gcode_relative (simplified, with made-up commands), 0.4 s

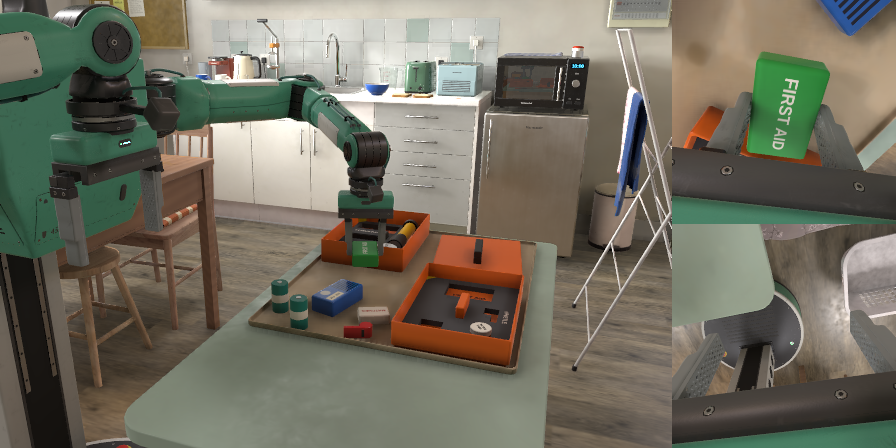R 431 -254 291, 0 0 -100, 0 -100 0, 110. L 511 351 76, 0 0 -100, -93 -36 0, 53. Base. Camera 895 -741 510, -36 88 -31, 92 38 0

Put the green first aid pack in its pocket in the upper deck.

T2 G91 G1 X44.3 Y-4.4 Z31.1 A0.0 B0.0 C15.6 S49.2
